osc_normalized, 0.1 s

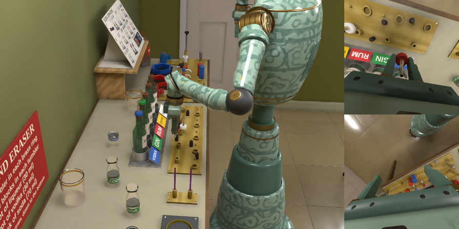R 255 -417 293, -1 0 -100, -1 100 0, 110. L 271 409 133, 0 1 -100, -34 94 1, 29. Base. Camera -301 1708 1011, 36 -79 -50, -91 -41 1

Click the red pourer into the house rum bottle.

[0.000, 0.000, 0.000, 0.000, 0.000, 0.000, -1.00, 0.088, -0.053, 0.090, 0.000, 0.000, 0.000, 1.00, 0.000, 0.000, 0.000]
